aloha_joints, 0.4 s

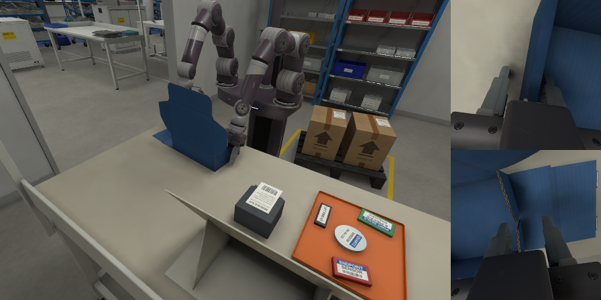R joints -10 19 19 108 -6 22 15, 462 -130 106, 21 -1 -98, 0 -100 1, 44. L joints -8 5 64 86 -50 4 58, 460 145 21, 37 1 -93, 1 -100 0, 42. Torso joints 676. Base. Camera 1081 607 592, -66 -50 -56, -63 78 4
[-0.143, 0.086, 1.126, 1.500, -0.873, 0.078, 1.013, 0.45, -0.167, 0.340, 0.337, 1.877, -0.111, 0.378, 0.263, 0.47, 0.676, 0.000, 0.000, 0.000]

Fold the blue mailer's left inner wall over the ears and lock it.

[-0.142, 0.055, 1.195, 1.448, -0.890, 0.078, 1.028, 0.39, 0.052, 0.443, 0.269, 1.747, -0.053, 0.633, -0.009, 0.47, 0.675, 0.000, 0.000, 0.000]
